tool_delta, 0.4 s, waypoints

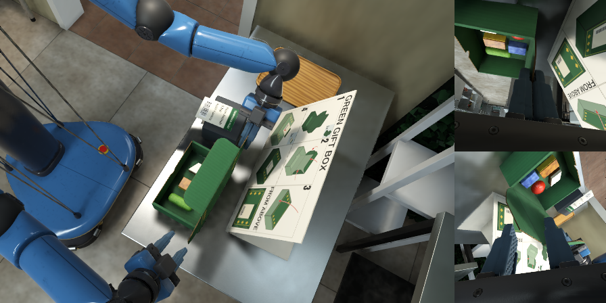R -44 784 84, 35 70 61, -61 -32 72, 36. L 126 833 356, -31 77 -57, 88 0 -48, 5. Base. Camera 991, 9 93 37, 100 -9 0

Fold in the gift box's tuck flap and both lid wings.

R490481508513507460500 L501500500500500500498 B500500500
